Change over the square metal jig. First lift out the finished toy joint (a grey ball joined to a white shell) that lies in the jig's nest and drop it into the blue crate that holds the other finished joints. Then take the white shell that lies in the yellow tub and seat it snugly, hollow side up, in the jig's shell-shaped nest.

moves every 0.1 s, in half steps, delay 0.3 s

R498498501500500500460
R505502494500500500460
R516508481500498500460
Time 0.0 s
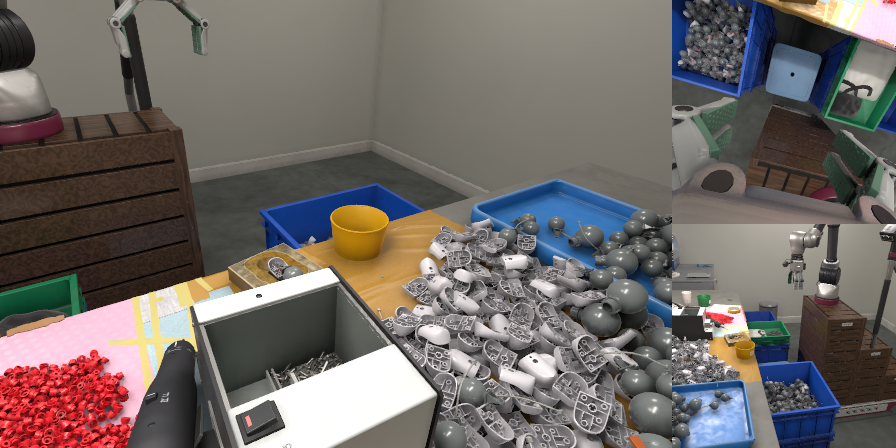C529 R429520433499600500416499446112

R532520465500498500460
R546530450500498500460
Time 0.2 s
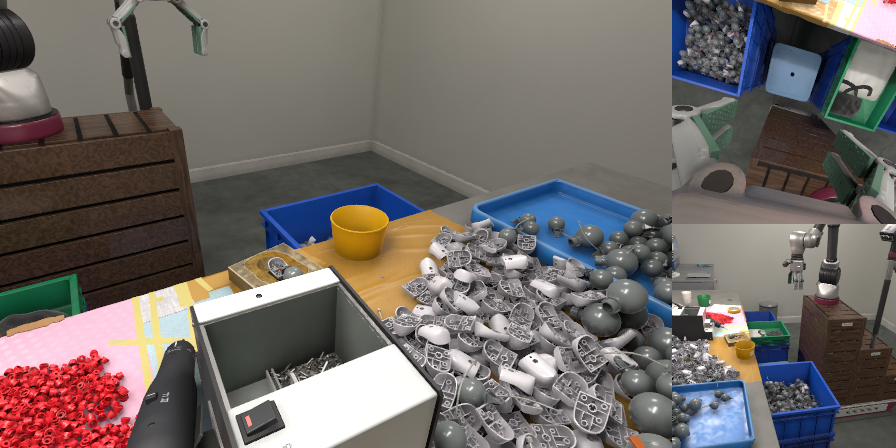C529 R429521432499600500416499446112

R558538439499496498477
R563542430499494498500
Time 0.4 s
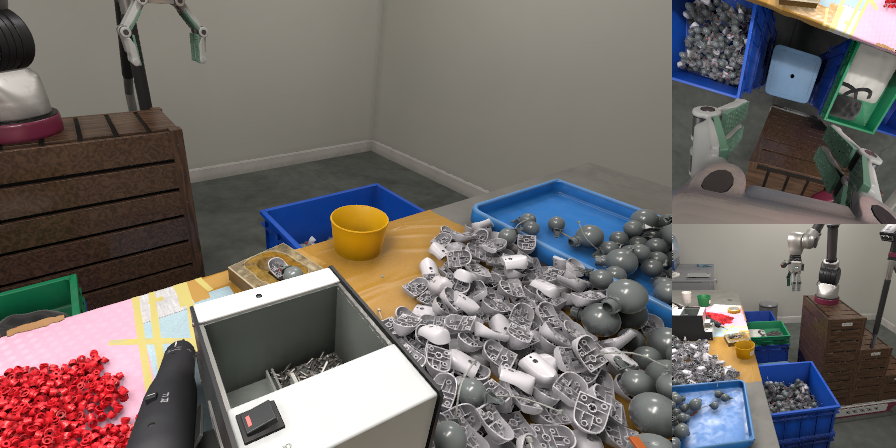C529 R431522430499600500416499445081

R567544425
R569544424499496498500
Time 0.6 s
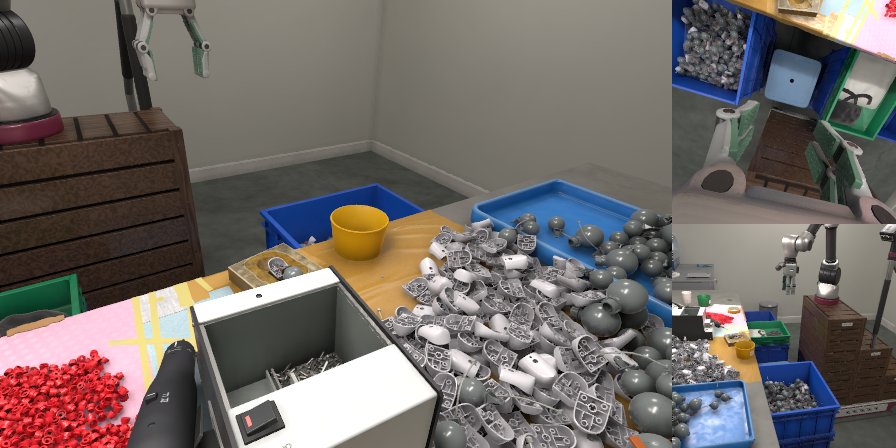C529 R437526424499600500417499444071

R568544427499494498500
R568544427499494498500
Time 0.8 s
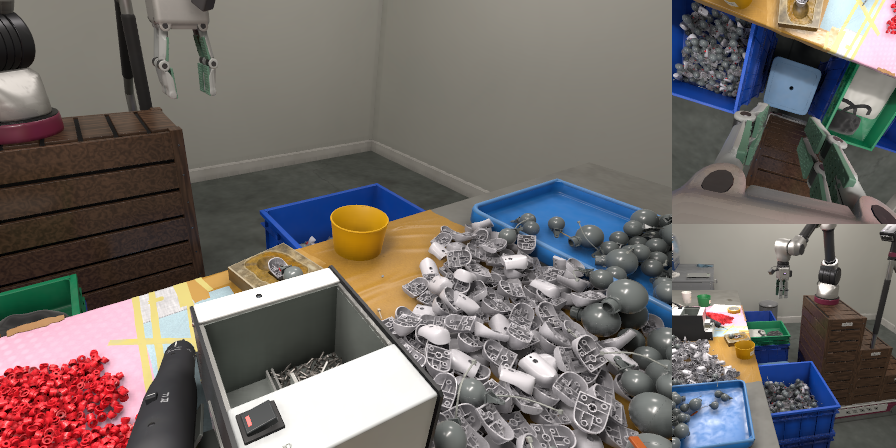C529 R442530418499600500418500443050

R569546424498496497500
R569546424498496497500
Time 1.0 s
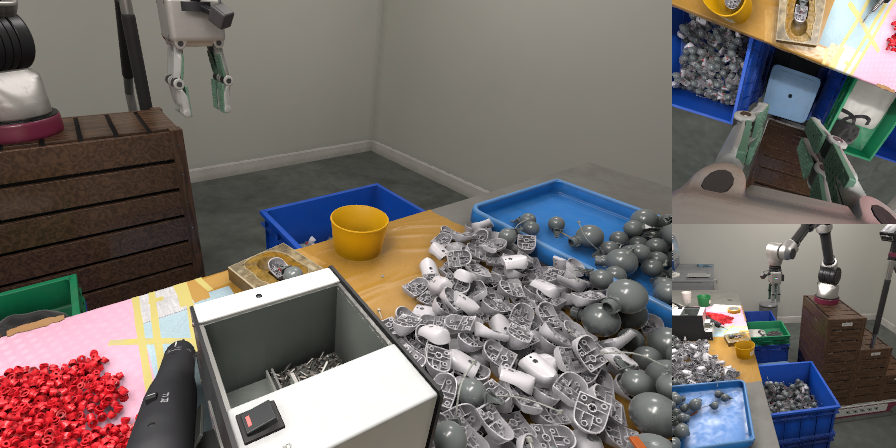C529 R452536408499600501419500441050

R569544424499494498500
R567546425499494498500
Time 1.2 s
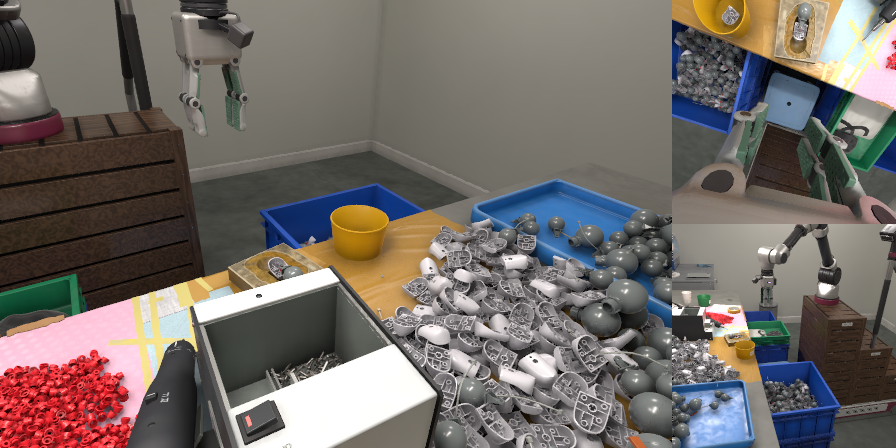C529 R459541400499600501420500440050

R567548425
R567552428498496497500
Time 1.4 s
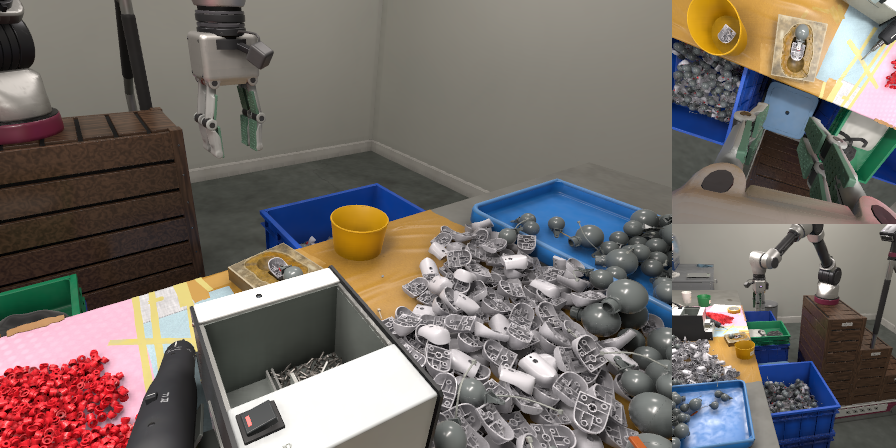C529 R464545393499600501421500439050

R560554436
R549552445499496498500
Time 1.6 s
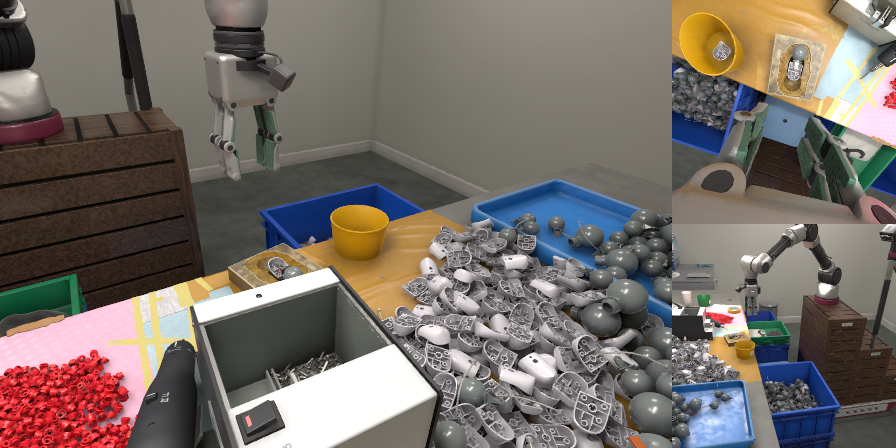C529 R473552383499600501422500437050

R537542459
R525532473
